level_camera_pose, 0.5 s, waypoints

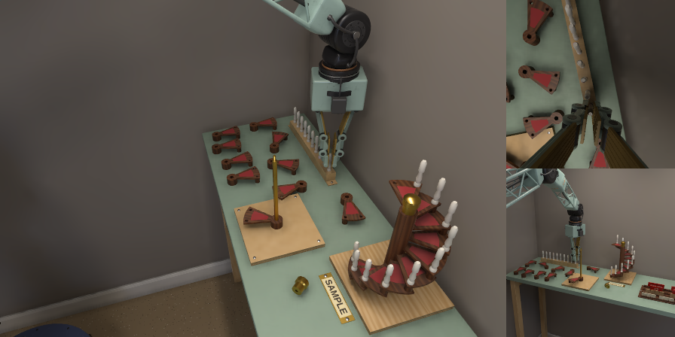R 170 576 742, 0 100 0, 100 0 -9, 8. Base. Camera 652, -4 63 78, 100 7 0
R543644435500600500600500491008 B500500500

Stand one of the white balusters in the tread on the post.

R540630434499600500600501494000
